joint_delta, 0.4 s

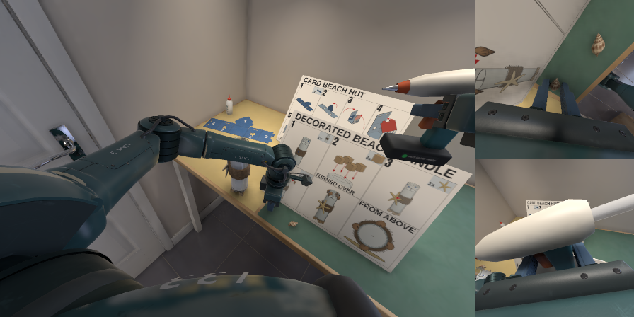R joints 62 43 -41 125 39 -81 -136, 539 -154 392, 87 23 -44, 26 -96 0, 55. L joints 71 24 -97 82 -106 74 -22, 479 94 14, -1 1 -100, -99 -12 0, 22. Torso joints 473. Base. Camera 104 36 566, 65 32 -69, 44 -90 0

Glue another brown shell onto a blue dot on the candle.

R501500501501501499500497 L500500500500501500500489 B500500500
